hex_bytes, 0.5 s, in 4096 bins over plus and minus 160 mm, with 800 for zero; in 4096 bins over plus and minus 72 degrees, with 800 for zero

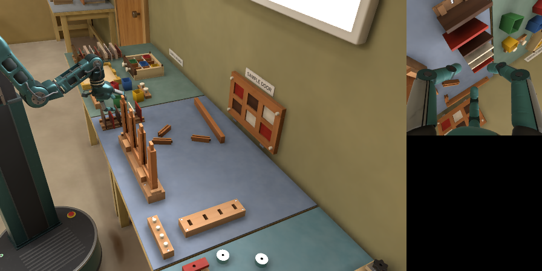R -381 787 1389, 35 78 52, 35 -62 70, 58, tips 0 -37 152, 32 19 152, -33 19 152. Base. Camera 939, 2 57 82, 100 -4 0

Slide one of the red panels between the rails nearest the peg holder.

90B7D188D93B9A34319C3800800800800800800800800800800800800
